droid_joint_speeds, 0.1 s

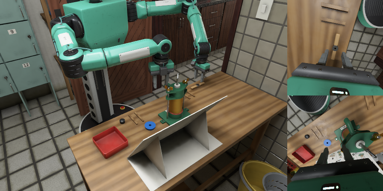R joints 87 25 -84 89 -93 94 -83, 624 -73 227, 0 0 -100, 54 84 0, 46. L joints 97 49 -124 93 -87 61 -61, 610 339 67, 1 0 -100, -98 22 -1, 44. Torso joints 629. Base. Camera 1154 -720 768, -57 57 -59, 72 69 -3

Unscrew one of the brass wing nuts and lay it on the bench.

[0.00, 0.09, 0.00, -0.14, -0.03, -0.02, -0.10, 0.58, 0.00, 0.00, 0.00, -0.01, 0.01, 0.00, -0.01, 0.60, 0.000, 0.000, 0.000, 0.00]
